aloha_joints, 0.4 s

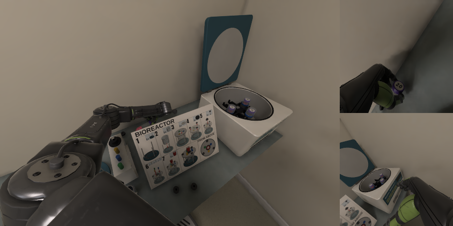R joints -2 56 33 128 -99 71 -117, 420 -308 1140, 29 77 -58, 93 -36 -1, 96, tips 15 -12 123, 21 106 124, 4 106 125, -13 107 122, -28 104 102. L joints 58 45 -78 75 34 -100 84, 482 427 827, -41 23 -89, -50 -87 0, 17, tips 15 -25 124, 15 -69 125, 6 -44 74, -10 -40 66, -21 -39 59. Torso joints 458. Base. Head 30 44. Camera 94 40 1432, 63 36 -69, 50 -87 0
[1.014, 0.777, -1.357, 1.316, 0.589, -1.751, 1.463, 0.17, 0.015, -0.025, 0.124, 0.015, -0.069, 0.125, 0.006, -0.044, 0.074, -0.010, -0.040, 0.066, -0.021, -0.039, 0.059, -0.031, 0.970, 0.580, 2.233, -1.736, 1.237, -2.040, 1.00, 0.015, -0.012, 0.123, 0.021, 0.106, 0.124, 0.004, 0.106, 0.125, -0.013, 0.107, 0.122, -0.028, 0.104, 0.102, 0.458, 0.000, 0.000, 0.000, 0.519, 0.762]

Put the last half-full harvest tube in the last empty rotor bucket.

[1.070, 0.819, -1.349, 1.398, 0.620, -1.825, 1.445, 0.01, 0.016, -0.036, 0.122, 0.017, -0.058, 0.122, 0.007, -0.044, 0.068, -0.010, -0.040, 0.062, -0.020, -0.040, 0.055, -0.032, 0.969, 0.580, 2.233, -1.737, 1.236, -2.041, 1.00, 0.015, -0.012, 0.123, 0.021, 0.106, 0.124, 0.004, 0.106, 0.125, -0.013, 0.107, 0.122, -0.028, 0.104, 0.102, 0.459, 0.000, 0.000, 0.000, 0.518, 0.761]
